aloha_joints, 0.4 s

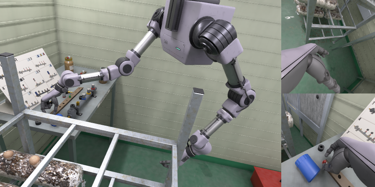R joints 33 -7 49 3 -45 10, 665 -163 917, 1 26 -97, 100 -9 -2, 11, tips 15 28 124, 22 65 126, 5 43 74, -11 40 66, -27 38 59. L joints -49 3 88 90 -21 0, 50 136 758, 29 -85 -44, -56 -52 64, 96, tips 15 12 123, 26 -105 124, 5 -106 125, -16 -106 122, -40 -102 103. Torso joints 788. Base. Camera 547 742 1546, -36 -80 -48, -93 34 13
[-0.852, 0.053, 1.531, 1.562, -0.373, -0.002, 1.00, 0.015, 0.012, 0.123, 0.026, -0.105, 0.124, 0.005, -0.106, 0.125, -0.016, -0.106, 0.122, -0.040, -0.102, 0.103, 0.583, -0.114, 0.858, 0.061, -0.785, 0.178, 0.12, 0.015, 0.028, 0.124, 0.022, 0.065, 0.126, 0.005, 0.043, 0.074, -0.011, 0.040, 0.066, -0.027, 0.038, 0.059, 0.788, 0.000, 0.000, 0.000]

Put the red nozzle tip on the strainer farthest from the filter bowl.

[-0.852, 0.053, 1.531, 1.562, -0.374, -0.002, 1.00, 0.015, 0.012, 0.123, 0.026, -0.105, 0.124, 0.005, -0.106, 0.125, -0.016, -0.106, 0.122, -0.040, -0.102, 0.103, 0.620, -0.106, 0.729, 0.079, -0.691, 0.165, 0.12, 0.015, 0.027, 0.124, 0.022, 0.065, 0.125, 0.005, 0.043, 0.074, -0.012, 0.040, 0.066, -0.027, 0.038, 0.060, 0.788, 0.000, 0.000, 0.000]
